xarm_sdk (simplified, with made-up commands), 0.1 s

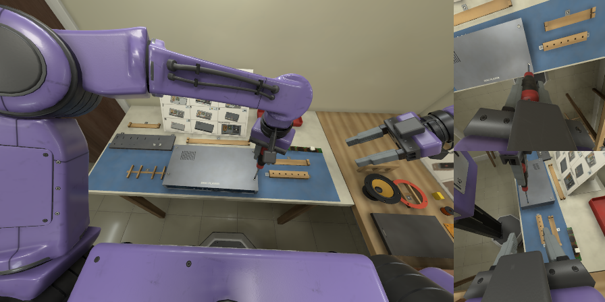R 361 -333 259, 3 71 -71, 100 -3 0, 55. L 370 -99 204, 1 -1 -100, -43 -90 0, 30. Base. Head 2 55. Camera 121 2 589, 57 2 -82, 4 -100 0
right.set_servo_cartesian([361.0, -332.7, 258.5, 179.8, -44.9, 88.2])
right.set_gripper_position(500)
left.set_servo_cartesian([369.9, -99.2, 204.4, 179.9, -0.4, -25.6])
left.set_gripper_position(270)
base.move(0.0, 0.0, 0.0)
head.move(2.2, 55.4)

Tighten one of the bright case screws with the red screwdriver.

right.set_servo_cartesian([361.5, -332.5, 258.5, 179.9, -44.9, 88.2])
left.set_servo_cartesian([369.0, -99.0, 203.3, 180.0, -0.2, -66.1])
left.set_gripper_position(188)
